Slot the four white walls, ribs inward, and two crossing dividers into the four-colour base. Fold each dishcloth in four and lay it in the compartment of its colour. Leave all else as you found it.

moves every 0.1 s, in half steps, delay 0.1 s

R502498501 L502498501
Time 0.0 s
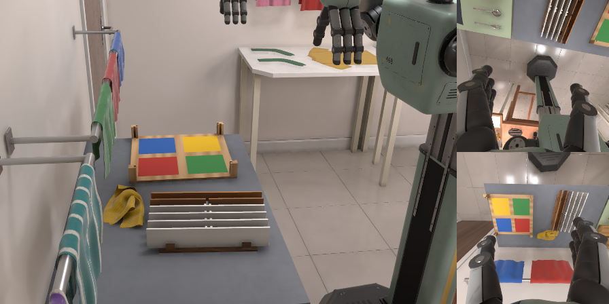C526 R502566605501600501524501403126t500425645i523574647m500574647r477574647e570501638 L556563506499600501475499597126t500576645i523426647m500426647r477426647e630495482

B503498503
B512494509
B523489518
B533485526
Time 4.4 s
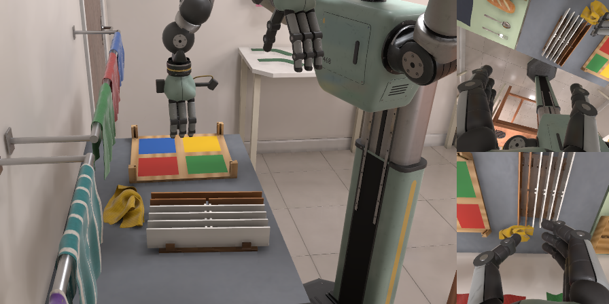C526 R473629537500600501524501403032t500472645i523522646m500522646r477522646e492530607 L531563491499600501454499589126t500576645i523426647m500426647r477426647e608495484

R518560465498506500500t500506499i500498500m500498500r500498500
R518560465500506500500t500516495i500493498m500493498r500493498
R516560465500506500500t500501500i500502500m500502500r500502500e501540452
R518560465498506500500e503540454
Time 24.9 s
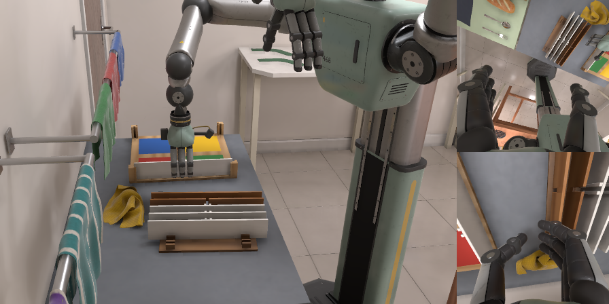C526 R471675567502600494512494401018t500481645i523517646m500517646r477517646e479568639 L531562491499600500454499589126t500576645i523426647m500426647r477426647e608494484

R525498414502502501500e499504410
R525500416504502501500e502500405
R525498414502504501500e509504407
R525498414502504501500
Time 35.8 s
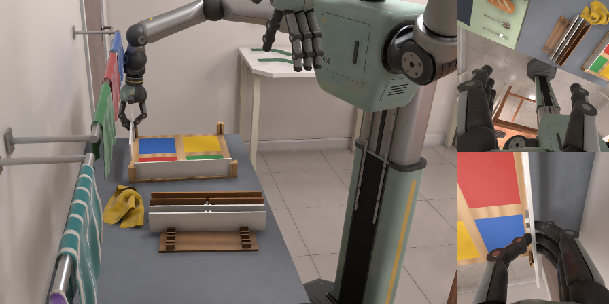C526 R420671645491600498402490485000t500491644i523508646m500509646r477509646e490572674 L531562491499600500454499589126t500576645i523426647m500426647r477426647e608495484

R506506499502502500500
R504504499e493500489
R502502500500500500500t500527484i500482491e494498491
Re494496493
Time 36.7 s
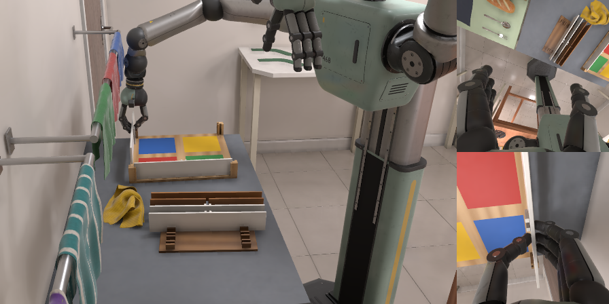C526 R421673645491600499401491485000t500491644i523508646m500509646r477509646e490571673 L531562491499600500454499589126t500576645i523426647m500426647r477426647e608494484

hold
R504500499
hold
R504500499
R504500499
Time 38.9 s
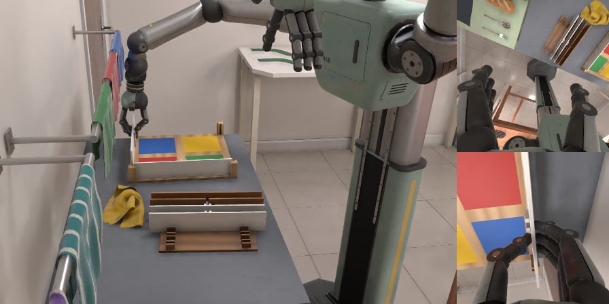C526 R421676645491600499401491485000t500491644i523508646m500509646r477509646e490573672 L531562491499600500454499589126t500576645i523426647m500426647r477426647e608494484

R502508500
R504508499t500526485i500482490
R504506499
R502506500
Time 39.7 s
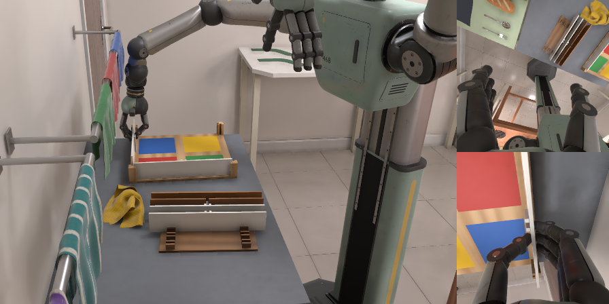C526 R421681645491600499401491485000t500491644i523508646m500509646r477509646e489575671 L531562491499600500454499589126t500576645i523426647m500426647r477426647e608494484

R502508500
R504508499
R504508499
R502506500
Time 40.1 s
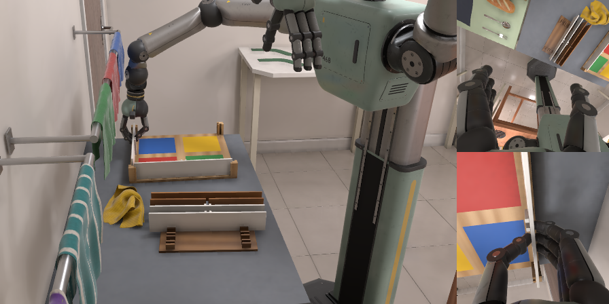C526 R421684645491600499401491485000t500491644i523508646m500509646r477509646e489576671 L531562491499600500454499589126t500576645i523426647m500426647r477426647e608494484

R502504500
R504502499
R504502499
R504502499
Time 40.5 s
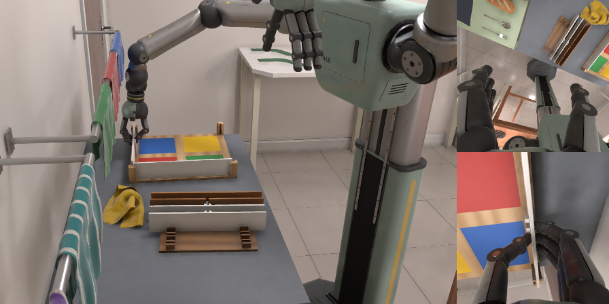C526 R421685645491600499401491485000t500491644i523508646m500509646r477509646e488577670 L531562491499600500454499589126t500576645i523426647m500426647r477426647e608494484

hold
R502500500
R502500500
R503500497
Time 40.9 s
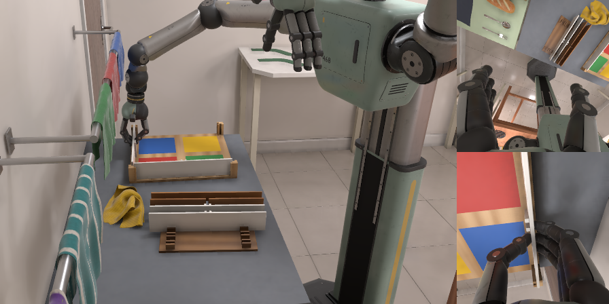C526 R421686645491600499401491485000t500491644i523508646m500509646r477509646e488578670 L531562491499600500454499589126t500576645i523426647m500426647r477426647e608494484

R503500497
hold
hold
R502502500t500520490i500486493m500487494r500486494
Rt500507497i500495498m500495498r500495498
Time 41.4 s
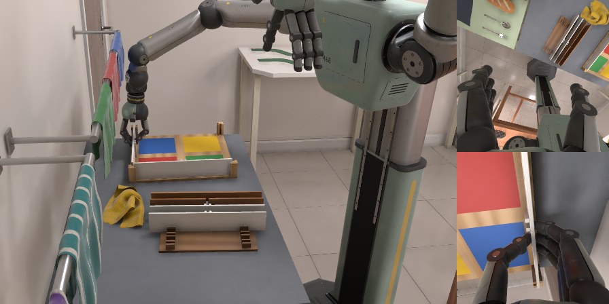C526 R421686645491600499401491485000t500491644i523508646m500509646r477509646e488578670 L531562491499600500454499589126t500576645i523426647m500426647r477426647e608494484

Rt500499500i500501500m500501500r500501500
hold
Ri500501500m500501500r500501500
Rt500500499m500501500
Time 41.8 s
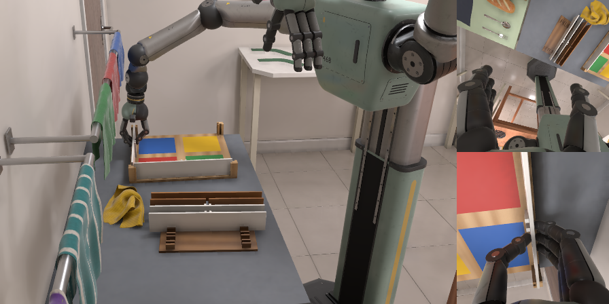C526 R421686645491600499401491485003t500489644i523510646m500510646r477510646e488578669 L531562491499600500454499589126t500576645i523426647m500426647r477426647e608494484

Rt500497500i500503500m500503500r500503500
Rt500493500i500507500m500506500r500507500
Rt500492501i500506500r500506500
Rt500495500r500504500
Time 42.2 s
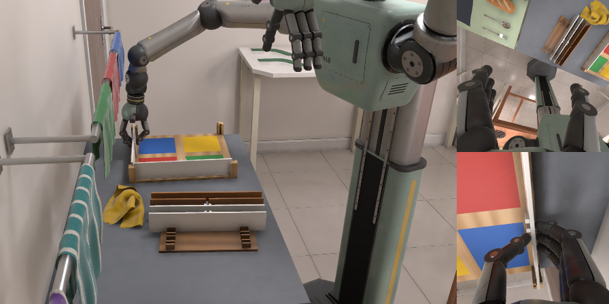C526 R421687645491600499401491485009t500487644i523513646m500513646r477513646e488578669 L531562491499600500454499589126t500576645i523426647m500426647r477426647e608494484

Rt500497500r500501500
Rt500499500
hold
hold
R504484499
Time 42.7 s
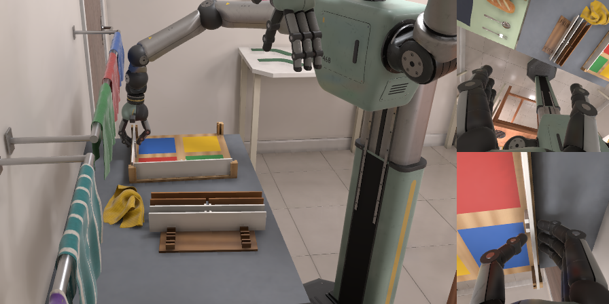C526 R421687645491600499401491485017t500482644i523517646m500517647r477517646e488578669 L531562491499600500454499589126t500576645i523426647m500426647r477426647e608494484

R504468499
R503454497
R506446492500496500500
R521454468500488500500
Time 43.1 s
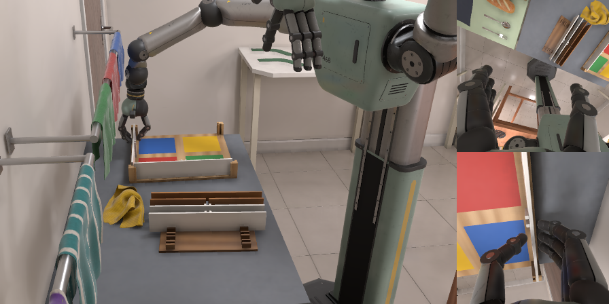C526 R421681645491600499401491485017t500482645i523517646m500517647r477517646e489576671 L531562491499600500454499589126t500576645i523426647m500426647r477426647e608494484

R535470440502478500500e497478497
R542484424501474498500
R542492418501472498500
R543498420501472498500
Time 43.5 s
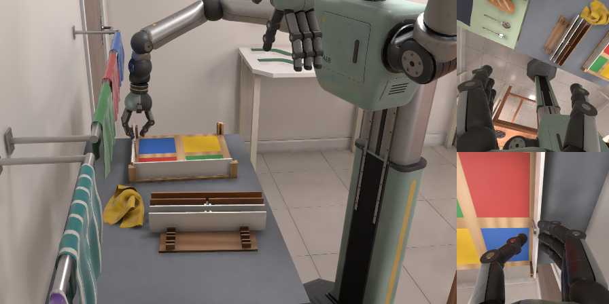C526 R427674634492600498405491471017t500482645i523517646m500517647r477517646e489571672 L531562491499600500454499589126t500576645i523426647m500426647r477426647e608494484

R545498419502470500500
R543498422502470500500
R544498424501472498500
R543498422501472498500e480494458
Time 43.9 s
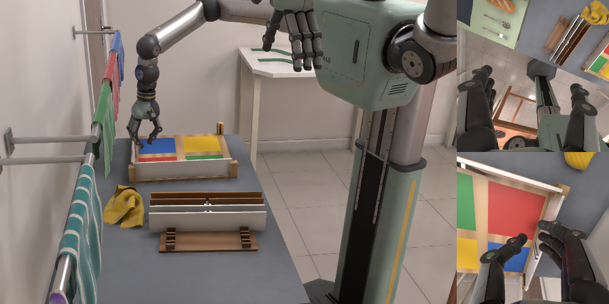C526 R435674618493600498412492453017t500482645i523517646m500517647r477517646e487571667 L531562491499600500454499589126t500576645i523426647m500426647r477426647e608494484

R543498420502472500500e479490454
R544496418502472500500
R546498417501472498500
R545498419500470498500
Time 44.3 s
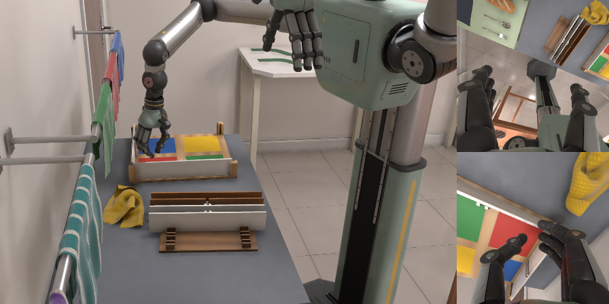C526 R445674599494600498426494433017t500482645i523517646m500517647r477517646e483570658 L531563491499600500454499589126t500576645i523426647m500426647r477426647e608494484

R543498422500470500500
R542496424502472500500e485498438
R542496424501474498500e485494436
R543498420501472498500e487498429
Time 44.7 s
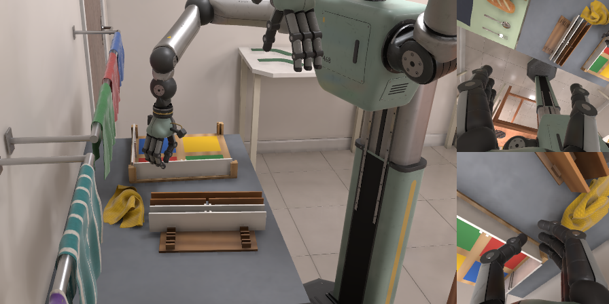C526 R455674582496600498442496419017t500482645i523517646m500517647r477517646e480570646 L531562491499600500454499589126t500576645i523426647m500426647r477426647e608494484

R543498420502472500500e491498426
R545498421502472500500
R545498421500470500500
R545498419500470498500
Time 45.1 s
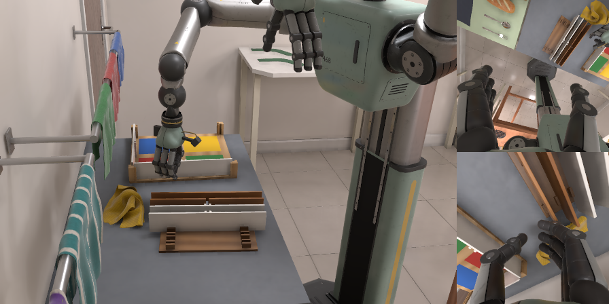C526 R464674565497600499461498408017t500482645i523517646m500517647r477517646e478569631 L531563491499600501454499589126t500576645i523426647m500426647r477426647e608494484

R543498422501472498500
R542498424502472500500e511498417
R540498427500472500500
R541496422500472500500
